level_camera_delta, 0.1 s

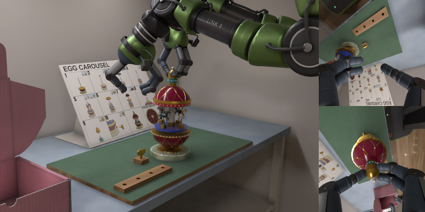R 43 165 1124, -6 99 -15, 60 -9 -79, 18, tips 0 -18 129, 12 18 131, -12 17 130. L -61 181 950, -9 94 33, -97 0 -26, 35, tips 0 27 129, 12 -26 131, -12 -25 130. Base. Camera 422, 1 22 98, 100 -3 0

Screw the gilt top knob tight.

R500500500501564500485t500507496i500494498m500495498 L500500500500500500501t500500500i500500500m500500500 B500500500
